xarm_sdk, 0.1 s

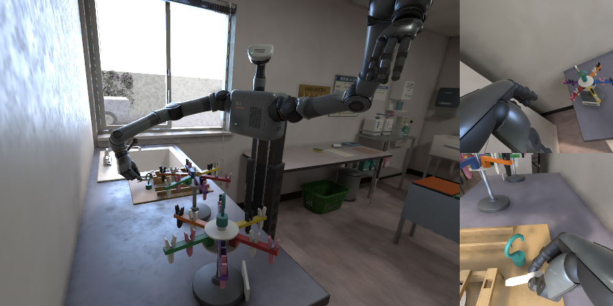R 570 -340 52, -53 24 -82, 65 73 -21, 0, tips 15 38 123, 24 57 124, 6 44 67, -13 40 59. L 441 606 579, 0 0 -100, -100 0 0, 96, tips 17 13 122, 29 -106 123, 6 -107 125, -18 -107 121. Base. Camera 1104 706 535, -74 -62 -28, -65 75 6
right.set_servo_cartesian([570.0, -340.4, 52.4, -165.6, -32.7, 130.3])
right.set_gripper_position(0)
right.move_thumb(15.0, 37.7, 122.7)
right.move_index(24.4, 56.7, 124.4)
right.move_middle(5.6, 44.1, 66.7)
right.move_ring(-13.3, 40.4, 58.7)
left.set_servo_cartesian([441.5, 605.9, 579.3, 179.9, -0.1, -89.8])
left.set_gripper_position(850)
left.move_thumb(16.9, 12.6, 122.0)
left.move_index(29.1, -106.0, 123.5)
left.move_middle(5.6, -106.9, 124.6)
left.move_ring(-18.0, -107.0, 121.0)
base.move(0.0, 0.0, 0.0)

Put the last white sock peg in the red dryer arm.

right.set_servo_cartesian([569.8, -336.9, 94.7, -165.4, -28.9, 128.7])
right.set_gripper_position(1)
right.move_thumb(19.0, 50.6, 118.6)
right.move_index(23.5, 44.0, 119.0)
right.move_middle(5.6, 44.1, 65.1)
right.move_ring(-13.2, 41.1, 58.0)
left.set_servo_cartesian([440.4, 605.7, 579.8, 179.9, -0.1, -89.8])
